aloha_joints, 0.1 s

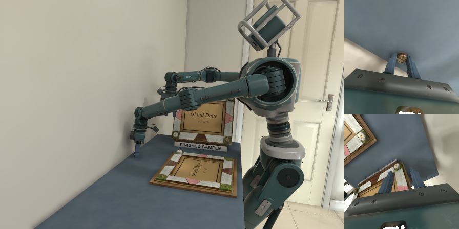R joints 92 27 -94 83 -88 87 -17, 520 -117 187, 0 0 -100, 95 -30 0, 44. L joints 75 4 -101 33 -95 67 -122, 625 115 13, 11 5 -99, -43 90 0, 27. Torso joints 429. Base. Camera 174 1181 430, 25 -95 -18, -97 -26 4
[1.303, 0.064, -1.759, 0.570, -1.655, 1.174, -2.128, 0.25, 1.600, 0.476, -1.645, 1.447, -1.535, 1.514, -0.297, 0.40, 0.429, 0.000, 0.000, 0.000]

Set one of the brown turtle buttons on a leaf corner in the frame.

[1.315, 0.077, -1.759, 0.598, -1.655, 1.183, -2.114, 0.16, 1.600, 0.476, -1.645, 1.448, -1.535, 1.514, -0.297, 0.40, 0.429, 0.000, 0.000, 0.000]
